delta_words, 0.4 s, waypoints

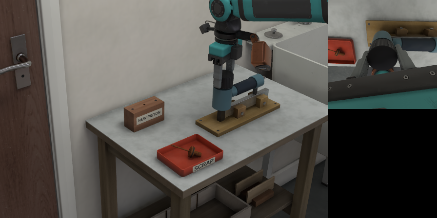R 182 701 1412, 0 100 0, 58 0 81, 55. Camera 854, 1 49 87, 100 -1 0

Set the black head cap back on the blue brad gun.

R down 2 tipaway 0 open 12
